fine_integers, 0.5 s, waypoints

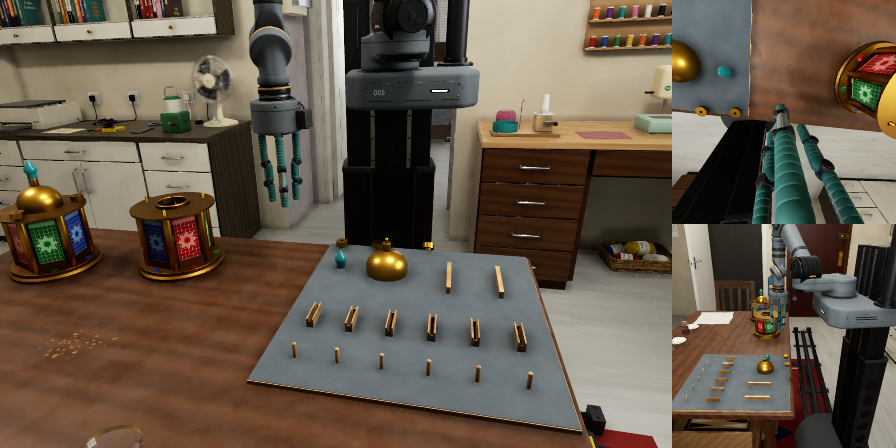R 292 -225 138, 0 1 -100, 68 -74 -1, 43. Base. Camera 1176 -21 430, -92 -10 -37, -9 100 -4
29209,-22464,13793,-29181,-11399,-54,4251,0,0,0

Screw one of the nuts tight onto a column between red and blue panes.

26504,-10339,4839,-24953,-18924,58,4248,1,11,1
